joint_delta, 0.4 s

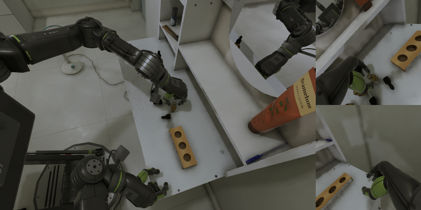R joints 77 33 -100 129 -159 111 -7, 468 -118 56, 65 29 -70, 41 -91 0, 17, tips 15 24 124, 15 69 125, 6 43 74, -10 40 66, -22 39 60. L joints 75 39 -75 96 51 -71 50, 578 147 56, 0 -1 -100, -99 14 0, 15, tips 15 -26 124, 15 -68 125, 7 -43 74, -10 -41 65, -21 -39 60. Torso joints 279. Base. Camera 428 -161 594, 13 50 -86, 98 -19 4

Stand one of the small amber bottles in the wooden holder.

Rt500500500i500500500m500500500r500500500l500500500 L499501500502499500501491t500494500i500507500m500500500r500500500l500500500 B500500500
